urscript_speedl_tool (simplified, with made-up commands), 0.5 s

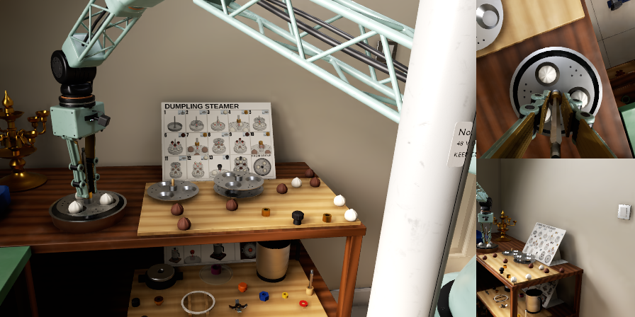R -419 450 1030, 0 100 1, -33 1 -94, 24. Camera 546, 1 32 95, 100 -3 0

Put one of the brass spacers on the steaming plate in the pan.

speedl(in_tool([0.000, 0.000, 0.001, 0.00, 0.00, 0.00]), a=5)
rq_move(186)
